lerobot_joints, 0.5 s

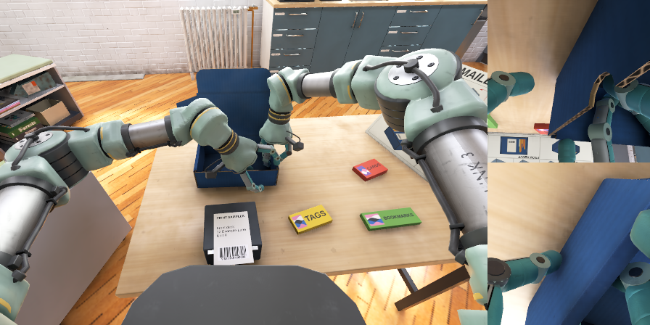R joints 103 9 -129 61 -75 81 103, 598 -84 804, -8 7 -99, -4 100 7, 7, tips 0 -15 145, 7 7 142, -8 6 143. L joints 80 25 -83 101 -120 71 108, 520 -46 836, 17 -54 -82, 65 69 -31, 75, tips 0 42 147, 37 -21 147, -44 -28 147. Torso joints 243. Base. Head 0 44. Camera 105 0 1282, 71 0 -70, 0 -100 0
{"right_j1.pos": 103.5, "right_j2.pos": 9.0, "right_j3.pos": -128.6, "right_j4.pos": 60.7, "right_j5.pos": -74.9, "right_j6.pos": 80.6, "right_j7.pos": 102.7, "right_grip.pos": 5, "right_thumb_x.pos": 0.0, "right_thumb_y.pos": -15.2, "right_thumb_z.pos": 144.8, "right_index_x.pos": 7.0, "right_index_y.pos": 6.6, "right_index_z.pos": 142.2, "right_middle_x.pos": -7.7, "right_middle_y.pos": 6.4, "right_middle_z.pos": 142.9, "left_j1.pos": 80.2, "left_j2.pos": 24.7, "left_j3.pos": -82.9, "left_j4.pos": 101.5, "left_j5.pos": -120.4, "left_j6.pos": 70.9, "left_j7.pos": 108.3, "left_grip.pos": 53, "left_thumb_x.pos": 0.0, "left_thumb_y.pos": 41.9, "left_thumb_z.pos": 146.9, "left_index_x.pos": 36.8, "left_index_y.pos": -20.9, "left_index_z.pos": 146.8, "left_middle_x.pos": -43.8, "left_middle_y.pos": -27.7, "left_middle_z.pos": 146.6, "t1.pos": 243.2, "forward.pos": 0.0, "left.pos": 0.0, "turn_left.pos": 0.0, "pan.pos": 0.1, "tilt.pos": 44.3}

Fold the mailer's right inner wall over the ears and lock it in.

{"right_j1.pos": 102.8, "right_j2.pos": 8.8, "right_j3.pos": -128.5, "right_j4.pos": 59.9, "right_j5.pos": -74.7, "right_j6.pos": 80.8, "right_j7.pos": 102.0, "right_grip.pos": 0, "right_thumb_x.pos": 0.0, "right_thumb_y.pos": -10.5, "right_thumb_z.pos": 143.1, "right_index_x.pos": 6.5, "right_index_y.pos": 4.3, "right_index_z.pos": 141.6, "right_middle_x.pos": -7.1, "right_middle_y.pos": 4.1, "right_middle_z.pos": 141.4, "left_j1.pos": 79.1, "left_j2.pos": 24.3, "left_j3.pos": -84.5, "left_j4.pos": 99.7, "left_j5.pos": -120.6, "left_j6.pos": 71.5, "left_j7.pos": 107.5, "left_grip.pos": 43, "left_thumb_x.pos": 0.0, "left_thumb_y.pos": 41.9, "left_thumb_z.pos": 146.8, "left_index_x.pos": 36.9, "left_index_y.pos": -20.8, "left_index_z.pos": 146.2, "left_middle_x.pos": -16.1, "left_middle_y.pos": -1.1, "left_middle_z.pos": 140.7, "t1.pos": 242.6, "forward.pos": 0.0, "left.pos": 0.1, "turn_left.pos": 0.0, "pan.pos": -0.1, "tilt.pos": 44.2}
